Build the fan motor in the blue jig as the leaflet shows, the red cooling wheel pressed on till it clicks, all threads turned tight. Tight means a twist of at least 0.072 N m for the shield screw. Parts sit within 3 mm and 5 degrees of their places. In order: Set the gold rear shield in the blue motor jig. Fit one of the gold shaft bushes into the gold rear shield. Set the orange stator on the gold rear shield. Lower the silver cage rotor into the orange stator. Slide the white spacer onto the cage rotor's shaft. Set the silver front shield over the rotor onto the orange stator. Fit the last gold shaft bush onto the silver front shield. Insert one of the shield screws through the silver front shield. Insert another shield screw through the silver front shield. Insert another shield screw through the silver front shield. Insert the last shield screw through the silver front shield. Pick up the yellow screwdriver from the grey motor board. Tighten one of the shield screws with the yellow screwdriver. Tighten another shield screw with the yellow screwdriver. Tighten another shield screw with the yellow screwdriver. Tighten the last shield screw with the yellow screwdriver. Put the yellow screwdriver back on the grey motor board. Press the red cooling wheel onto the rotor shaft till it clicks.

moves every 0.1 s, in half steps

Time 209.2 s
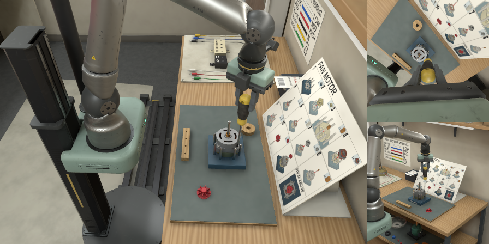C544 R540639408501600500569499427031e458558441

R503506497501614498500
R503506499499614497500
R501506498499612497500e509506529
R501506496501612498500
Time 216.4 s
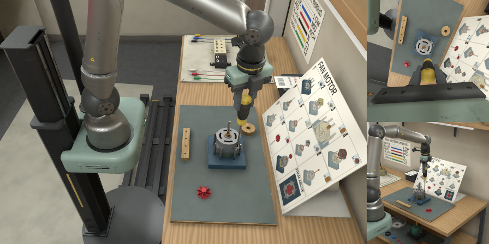C544 R539639409501600502596499527031e456558438

R504508501500612500500
R504508499500616500500
R504508499500616500500e508504518
R504508499500614500500e509504522
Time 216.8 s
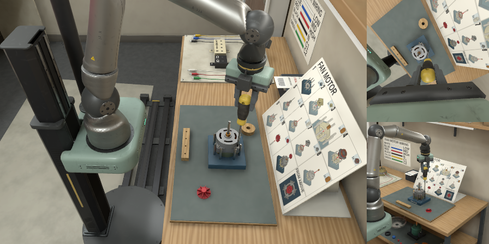C544 R540639408501600501582499443031e457558440

R504508499500614500500e508504520
R503508499501614498500e508504520
R503508499501614498500
R501508498499614497500
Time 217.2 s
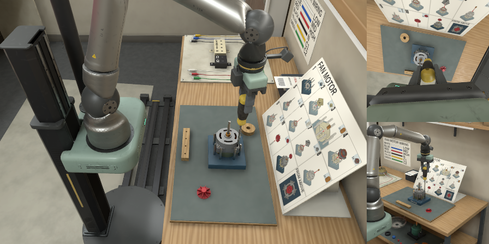C544 R540639408502600499511499401031e459559444

R501508496501616498500e516510533
R501508496501616498500e521514543
R501508498498614499500e523518549
R501508498498610499500e525520549
